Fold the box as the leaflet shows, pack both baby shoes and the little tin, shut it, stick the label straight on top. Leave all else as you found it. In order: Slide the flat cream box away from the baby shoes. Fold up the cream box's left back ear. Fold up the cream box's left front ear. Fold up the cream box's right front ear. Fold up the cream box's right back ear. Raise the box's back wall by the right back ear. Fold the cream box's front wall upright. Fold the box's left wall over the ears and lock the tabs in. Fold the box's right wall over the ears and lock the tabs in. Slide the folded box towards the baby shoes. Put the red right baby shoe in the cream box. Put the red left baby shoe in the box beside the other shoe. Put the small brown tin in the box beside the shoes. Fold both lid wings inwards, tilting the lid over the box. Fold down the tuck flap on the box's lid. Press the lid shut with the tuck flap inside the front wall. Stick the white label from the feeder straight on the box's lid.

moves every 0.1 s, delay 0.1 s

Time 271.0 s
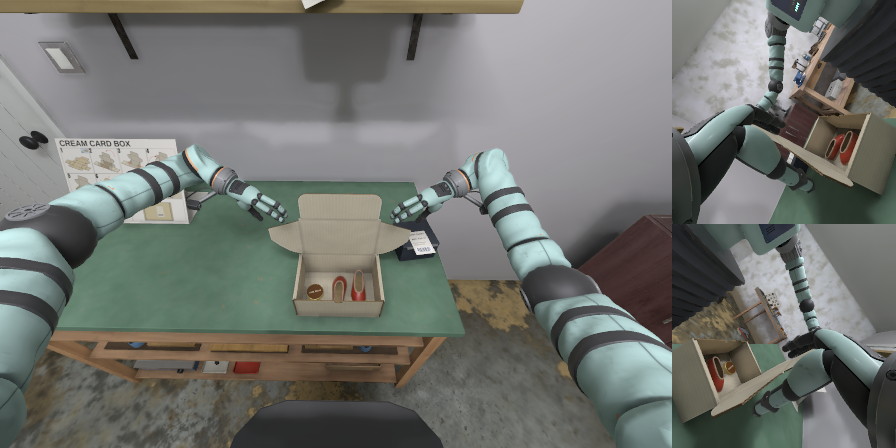C547 R547609352449586500422454458078t512494605i518585605m503584606e589591292 L462609354550587499423545545078t512506604i518415605m504416605e408566298 E501544

hold
R500498498
hold
hold
hold
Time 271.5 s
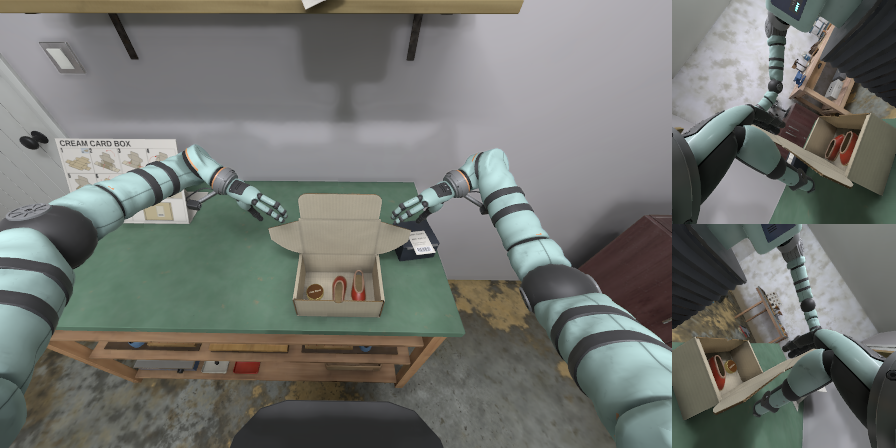C547 R547609352450586501421455458078t512494605i518585605m503584606e589591293 L462609354550587499423545545078t512506604i518415605m504416605e408566299 E501544

L501498498
R499498498 L502498497
hold
L500499498
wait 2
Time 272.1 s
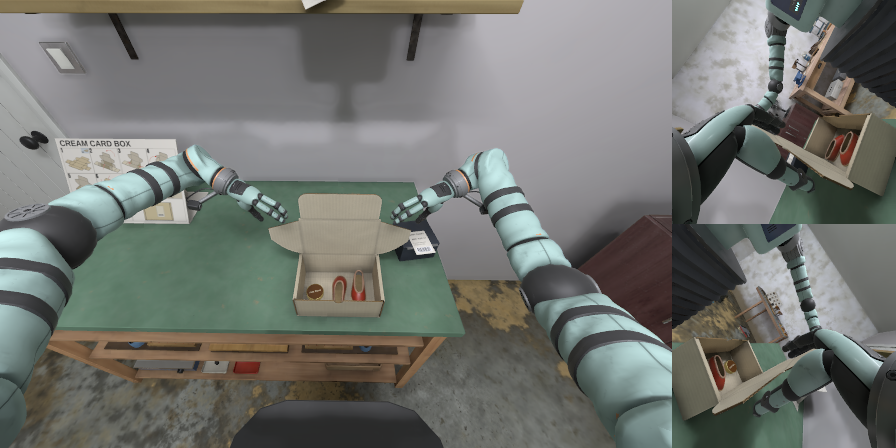C547 R547609352450586501421455458078t512494605i518585605m503584606e589591293 L463609354550586499423545545078t512506604i518415605m504416605e408566298 E501544

R497504499 L504503499
R494509499 L507509499
R492514500 L509514499500499500500
R490517500500501500500 L511517499
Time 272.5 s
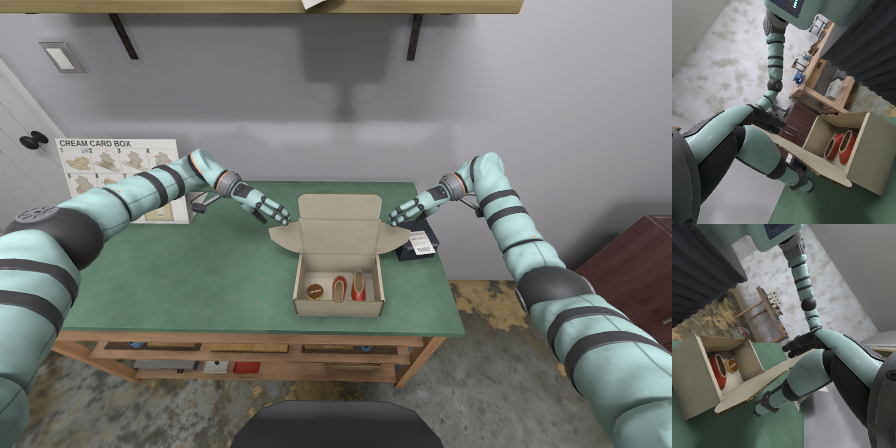C547 R545612352450586501421455458078t512494605i518585605m503584606e588592293 L465612354550586499423545545078t512506604i518415605m504416605e409567299 E501544

R489518500 L512518499
R489517500500501499500 L513517499499499501500
R491514500499501500500 L511514499
R494510499 L507511499
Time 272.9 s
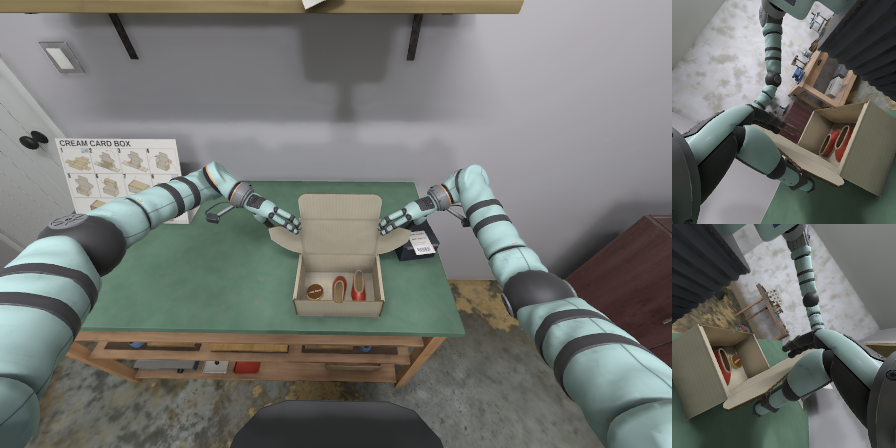C547 R540621353450587501421455460078t512494605i518585605m503584606e583595292 L470621354550587498422545543078t512506604i518415605m504416605e414572300 E501544

R496505498 L504505498
hold
hold
hold
R500498499
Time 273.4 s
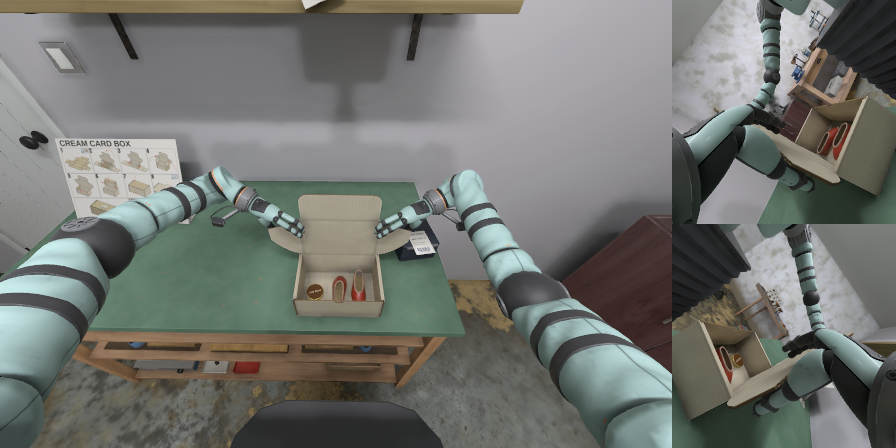C547 R539623353450586501421454460078t512494605i518585605m503584606e581596293 L471623354550587498422545543078t512506604i518415605m504416605e416574300 E501544

R501498499500502500500t500502500i500497500m500498500 L500499498500498499500t500497500i500502500m500503500
R503499496500509502500t500504500i500495500m500496500 L499499496500491497500t500495500i500505500m500505500
R505499492499516505500t500504500 L498499493499484495500m500505500
R505498490501516506500t500503500i500496500m500496500 L497498490500484494500t500496500i500504500m500505500
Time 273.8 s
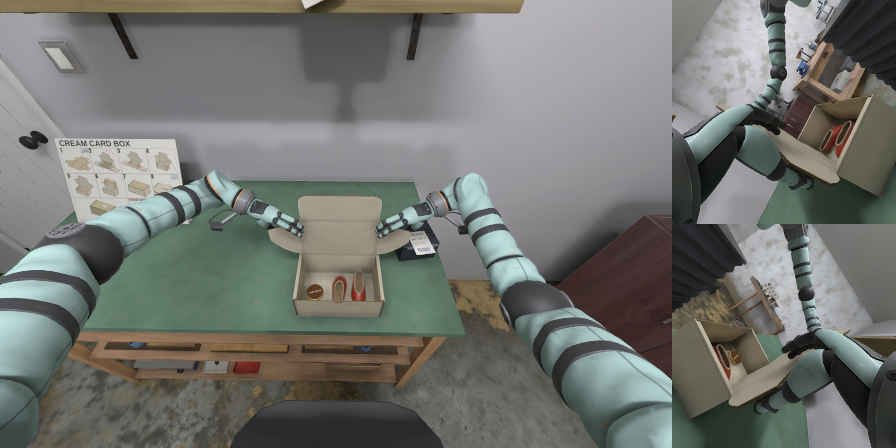C547 R540623352448585505418452468072t512497605i518580606m503582606e583599289 L471623353552585503420548536070t512502605i518419606m504419605e412575298 E501544

R503499490503513505500t500503500i500496500m500496500 L497498490503487494500t500495500i500504500m500505500
R502500491504512505500t500498500i500496500m500496500 L498499491504488495500t501495500i500504500m500505500
R501501492504512505500i500496500m500496500e495523476 L498500492504488495500t501495500i500504500m500505500
R501501491505513505500i500496500m500495500 L499500491505487495500t501495500i500504500m500505500
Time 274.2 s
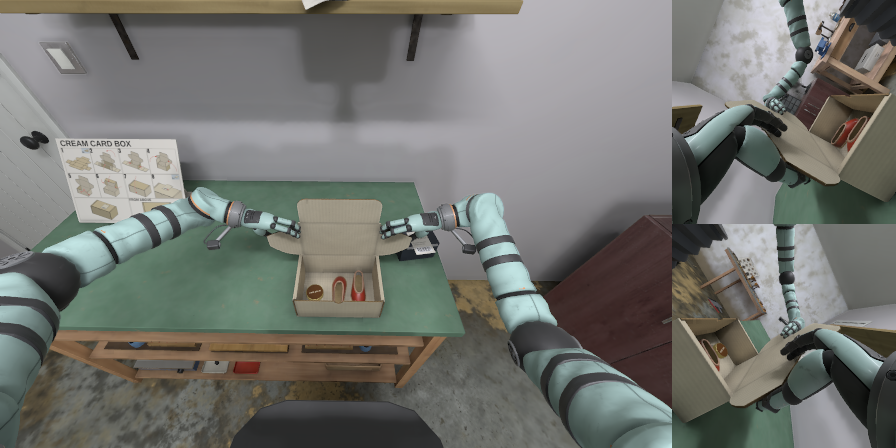C547 R541623350444581520417447483066t511498605i518576606m504578606e587610278 L470623351556581517418553521060t512497604i518424606m504424605e399579289 E501544

R500501490505513505500i500496500 L500500490505487495500t501495500i500504500m500505500
R499500489506513504500t502499500i500496500 L500500489506487495500t501495500i500504500m499505500
R498501489507513503500i500496500m500495500 L501501488507487496500t501496500i500504500m499505500
R497501489508513503500i500496500 L503501488508487497500t501496500i500504500m499505500
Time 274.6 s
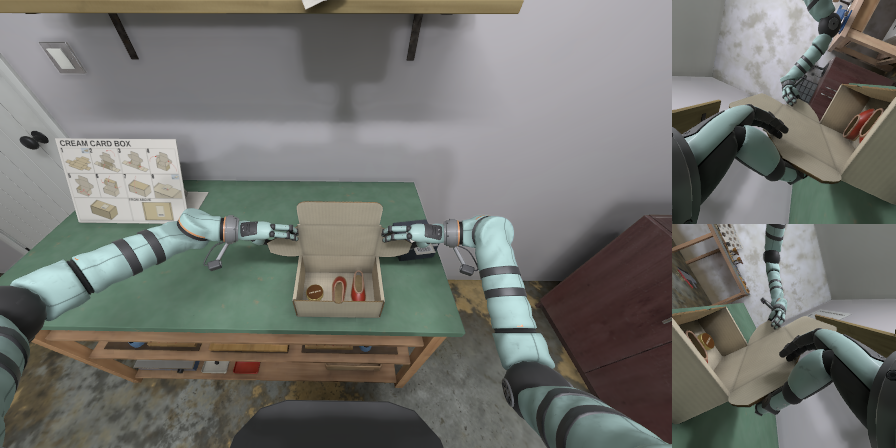C547 R541624346446575538418443495065t511496605i518571606m504576606e583620265 L470624348556575535419557509051t512491604i518429606m504427605e391584279 E501544

R496501489509513502500i500495500e483516470 L504501489509486498500t501496500i500504500m500505500
R495502489509513501500i500495500m499495499e487514469 L505502489509486499500t501496500i500504500m500505500
R494502489510513500500i500495500m499495499e488512469 L506502489510487500500t501496500i500505500m500505500
R492502490510513498500i500495500m500495500e487511469 L508502489511487501500t501496500i500505500m500506500
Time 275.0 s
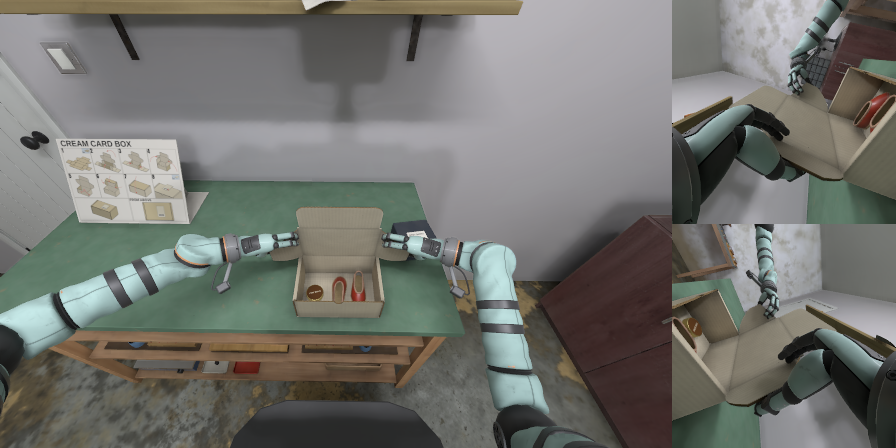C547 R539625343454567558419442503061t511495604i518565606m504571605e577628252 L472625344549568555419558500043t512488604i518433606m504432606e386590269 E501544

R491502491511513496500i500494500m500495500e487508470 L510501490511487503500t501501500i500506500m500506500
R490503491512512494500i500494500m500495500e489506471 L511502490512488506500i500506500m500506500
R489503491512511492500i500494500m500495500e492504474 L511503491513489508500i500506500m500506500
R488503493512510488500i500494500m500495500e495503478 L513503492513490511500i500506500m500506500
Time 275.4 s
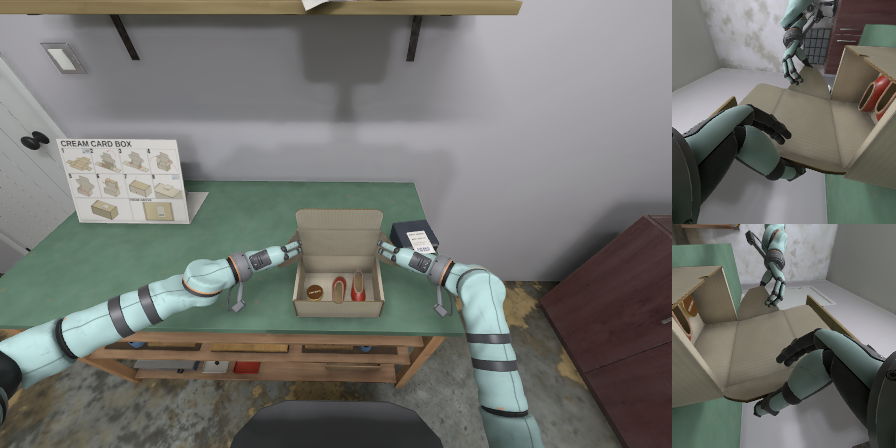C547 R536626340472559576416447509055t512494604i518559606m503565605e572632239 L475626341532559574415553495036t512488604i517440606m504439606e386595263 E501544

R487503494511509484500i500494500m500495500e496502482 L514502493512490515500i500506499m500506499
R486503495510508479500i500494500m500495500e499501489 L515503494511492521500i500506499m500506499
R485504496509506475500i500494500m500495500e499500495 L515504496510493526500i500505500m500506500
R485504498505506472500i500494500m500495500e492500503 L514503498506493528500
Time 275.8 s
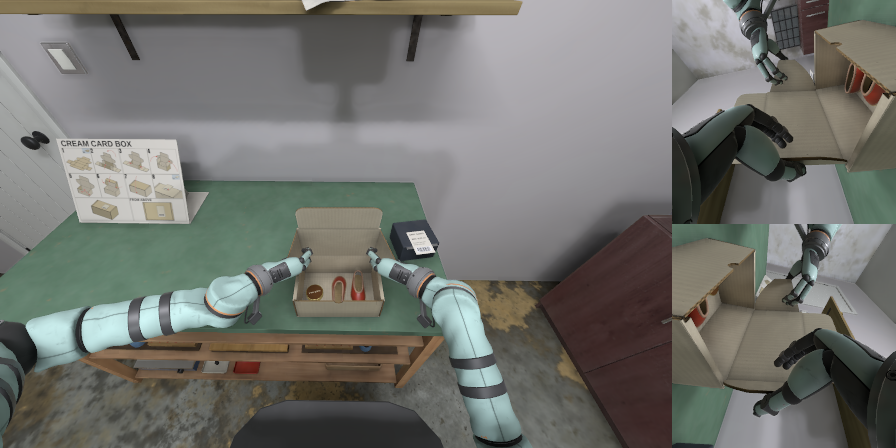C547 R530628338498549587405471514049t512494604i518552606m504559605e570633231 L481628339507549587405530491030t512489604i517448605m504446605e389592271 E501544

R487502499500508474500i500494500m500495500e486500509 L514502498501492527500i500504500m500505500
R490500500498511484500i500493499m500495500e480501507 L512501499498490517500i500505500m500505500
R494498500499512494500t500501500m500495500e477501501 L508499500499488506500i500505500m500505500
R497498499500508499500m500495500e488500500 L504497500500491501500i500505500m500505500
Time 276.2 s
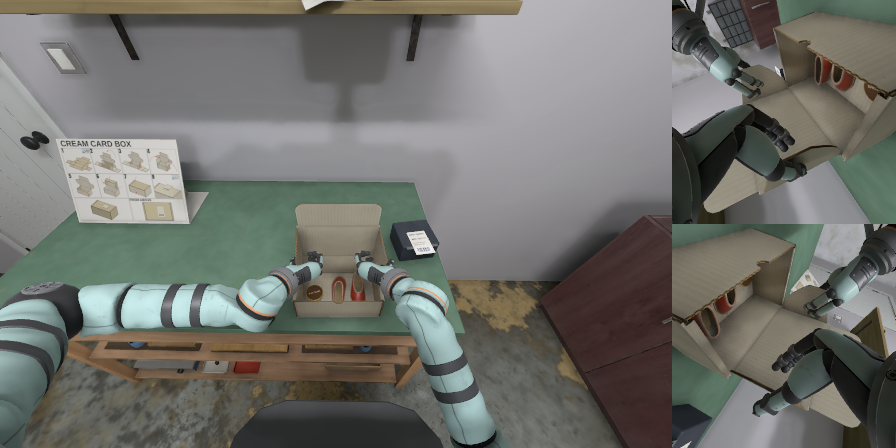C547 R526629338524545586404500527042t513494604i518544605m504553605e565633233 L485629338481545587402500478025t512490604i517452605m504452605e399590283 E501544

Rm500495500 L501497498t501496500i500505500
R502499499m500495500e504499502 Lt501485498i500506497m500503498
Rm500495500e504500502 Lt502474494i499512493m500505496
Rm500495500 Lt503468490i499516490m500507495
